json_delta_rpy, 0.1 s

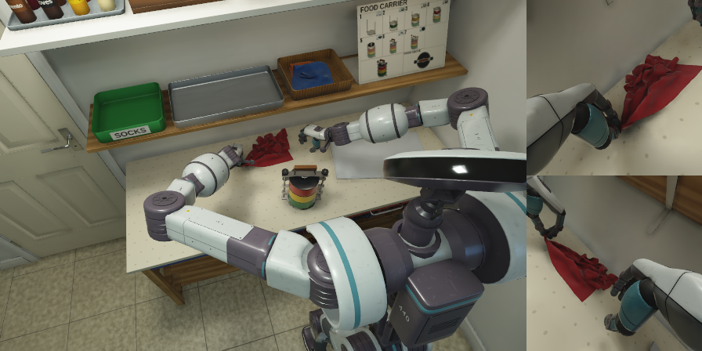R 771 -41 894, 18 8 -98, 89 41 20, 42, tips 21 27 153, 30 89 154, 6 89 155. L 786 310 848, 8 -1 -100, -97 24 -8, 0, tips 21 -54 150, 31 -71 154, 6 -64 151. Base. Camera -142 396 2036, 57 -13 -81, -25 -97 -2

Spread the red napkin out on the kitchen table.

{"right": {"position": {"x": 2.2, "y": 4.9, "z": 0.0}, "rotation": {"roll": 0.4, "pitch": -0.3, "yaw": -0.5}, "grip": 0.36, "index": {"index_x": 0.0, "index_y": 1.0, "index_z": 0.0}}}
